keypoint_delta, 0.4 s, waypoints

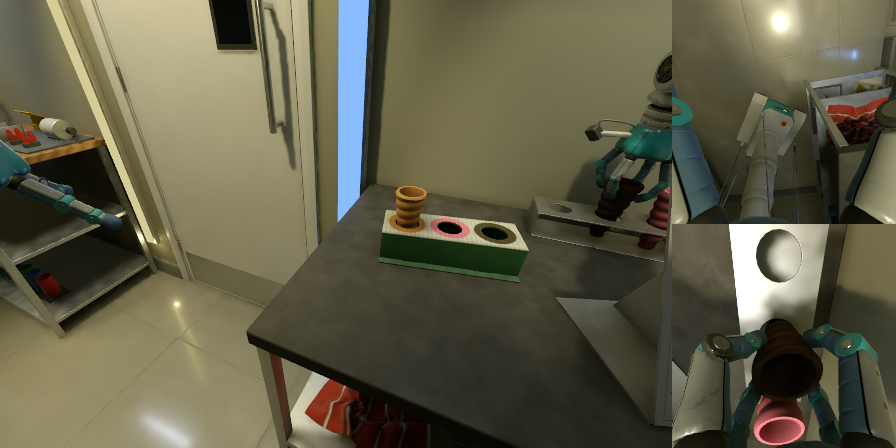R 566 241 523, 5 99 9, 92 -8 38, 48, tips 0 -29 124, 31 0 123, 0 32 124, -31 0 123. L -360 193 266, 0 100 0, -18 0 98, 126, tips 0 105 99, 104 0 100, 0 -104 100, -104 0 101. Base. Head -30 32. Camera 359, 0 52 85, 100 0 0

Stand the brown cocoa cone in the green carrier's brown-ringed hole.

R490430497514498505487500495t500506498i493500498m500492498r506500498 L500500500t500500500i502500499m500498499r499500499 B500500500 E500500
